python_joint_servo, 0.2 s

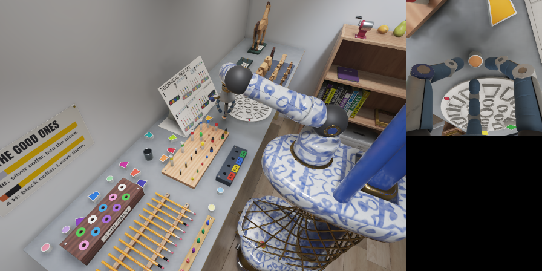R joints -17 70 -65 96 71 65 -6, 514 -201 57, 0 0 -100, 44 -90 0, 37, tips 0 -26 146, 23 13 146, -23 14 146. Torso joints 578. Base. Camera 178 704 822, 33 -63 -70, -88 -47 2
arm.servo_j([-0.304, 1.230, -1.137, 1.671, 1.246, 1.131, -0.101])
arm.gripper.move(0.037)
arm.move_thumb(0.000, -0.026, 0.146)
arm.move_index(0.023, 0.013, 0.146)
arm.move_middle(-0.023, 0.014, 0.146)
torso.move(0.578)
base.move(0.000, 0.000, 0.000)

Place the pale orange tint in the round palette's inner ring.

arm.servo_j([-0.301, 1.232, -1.134, 1.669, 1.248, 1.130, -0.100])
